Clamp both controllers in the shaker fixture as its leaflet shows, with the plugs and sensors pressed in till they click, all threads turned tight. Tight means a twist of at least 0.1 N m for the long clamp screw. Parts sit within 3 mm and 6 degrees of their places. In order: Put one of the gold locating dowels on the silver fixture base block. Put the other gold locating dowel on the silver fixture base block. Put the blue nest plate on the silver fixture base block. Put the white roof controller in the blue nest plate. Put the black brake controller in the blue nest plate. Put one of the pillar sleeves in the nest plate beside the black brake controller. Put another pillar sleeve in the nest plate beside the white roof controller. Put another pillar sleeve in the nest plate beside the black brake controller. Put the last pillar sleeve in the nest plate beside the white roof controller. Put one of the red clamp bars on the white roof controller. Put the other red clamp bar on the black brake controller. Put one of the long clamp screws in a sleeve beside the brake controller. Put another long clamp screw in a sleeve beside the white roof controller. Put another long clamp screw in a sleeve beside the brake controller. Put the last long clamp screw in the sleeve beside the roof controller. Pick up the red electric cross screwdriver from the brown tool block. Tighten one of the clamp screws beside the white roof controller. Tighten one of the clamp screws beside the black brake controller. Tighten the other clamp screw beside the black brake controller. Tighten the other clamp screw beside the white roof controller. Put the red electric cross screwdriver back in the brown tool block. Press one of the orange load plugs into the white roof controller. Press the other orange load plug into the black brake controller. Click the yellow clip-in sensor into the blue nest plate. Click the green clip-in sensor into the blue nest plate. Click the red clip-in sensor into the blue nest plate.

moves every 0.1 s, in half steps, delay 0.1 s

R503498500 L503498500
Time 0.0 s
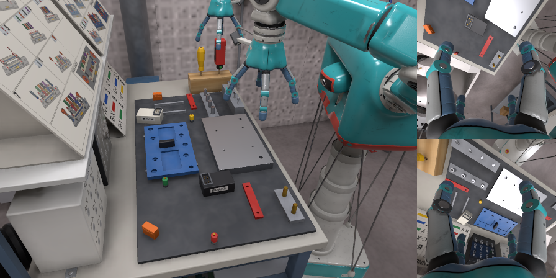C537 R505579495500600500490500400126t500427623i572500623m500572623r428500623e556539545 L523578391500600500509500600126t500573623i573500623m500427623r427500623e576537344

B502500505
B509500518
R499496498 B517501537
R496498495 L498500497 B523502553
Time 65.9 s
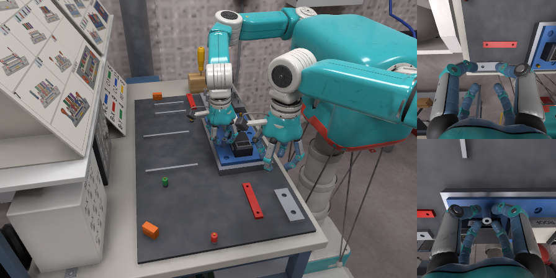C537 R506637435506600503555494583030t500479623i521500623m500522623r478500623e511573505 L533609376500600500418500557044t500529623i528500623m500472623r472500623e589552330

R499456523
R495468558498500501500
R491482583
R490492594500500503500
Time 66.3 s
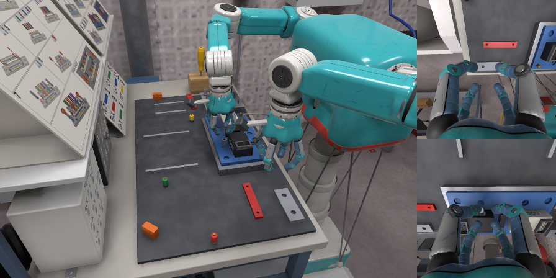C537 R505629441506600502555495583030t500479623i521500623m500522623r478500623e509568512 L533609376500600501418499557044t500529623i528500623m500472623r472500623e589552330

R491496596500500503500
R492498598500500503500e492488595
R492498598e500486594
R492496598500500503500
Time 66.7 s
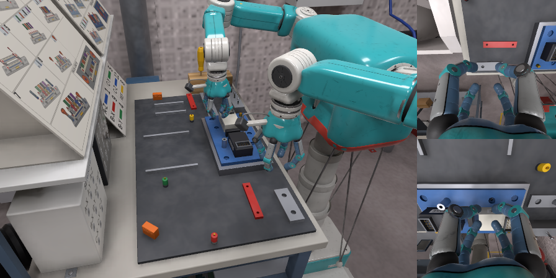C537 R503628462503600501555497583030t500479623i521500623m500522623r478500623e506565533 L533609376500600501418499557044t500529623i528500623m500472623r472500623e589552330

R491498596
R491498596
R491496596500500503500
R491496596
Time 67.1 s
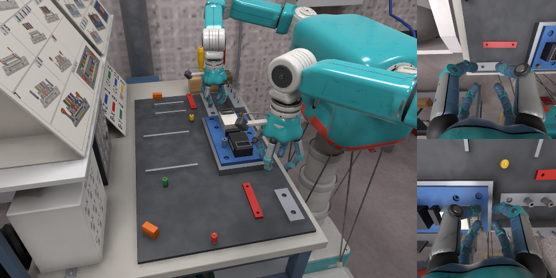C537 R500628483502600501555498583030t500479623i521500623m500522623r478500623e508564555 L533609376500600500418500557044t500529623i528500623m500472623r472500623e589552330

R491496593
R492498590500500503500
R495506571
R497522540
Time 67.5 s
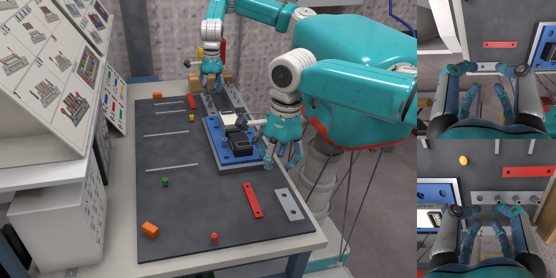C537 R498628504500600500556500583030t500479623i521500623m500522623r478500623e516563574 L533609376500600500418500557044t500529623i528500623m500472623r472500623e589552330

R499524516
hold
hold
hold
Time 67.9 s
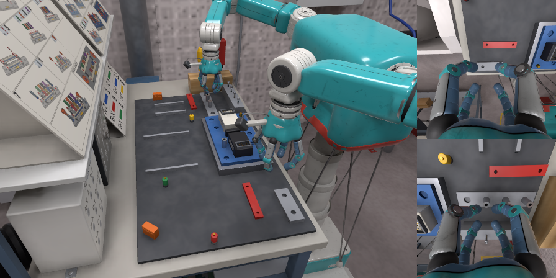C537 R497632510499600500555501583030t500479623i521500623m500522623r478500623e518565578 L533609376500600500418500557044t500529623i528500623m500472623r472500623e589552330

hold
R502516499e496502495
R502534499
R502538499
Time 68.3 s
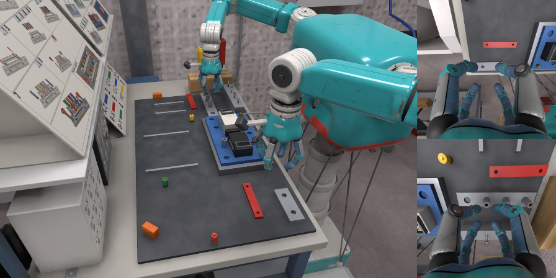C537 R497634510499600500555500583030t500479623i521500623m500522623r478500623e518565578 L533609376500600500418499557044t500529623i528500623m500472623r472500623e589551330

R501538502
R501534502
R503528500
R502514499
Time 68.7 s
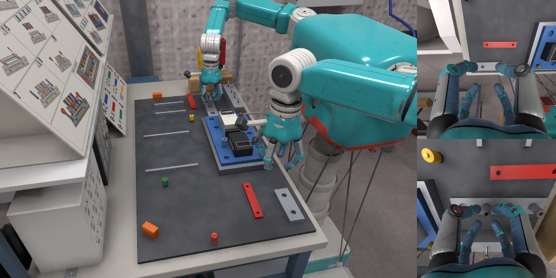C537 R497643510499600500556500583030t500479623i521500623m500522623r478500623e517569577 L533609376500600500418500557044t500529623i528500623m500472623r472500623e589551330

hold
hold
Rt500503500i496500500m500497500r503500500
Rt500509500i495500500m500490500r510500500
hold
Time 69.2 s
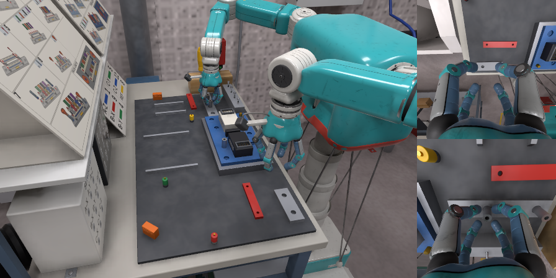C537 R497645510499600500555501583027t500480623i520500623m500521623r480500623e516571577 L533609376500600500418500557044t500529623i528500623m500472623r472500623e589551330

Rt500504500i495500500m500495500r504500500
Rt500503500i495500500m500496500r504500500
Rt500500499i499500500m500499500r501500500
Rt500513493i482500489m500480488r519500489
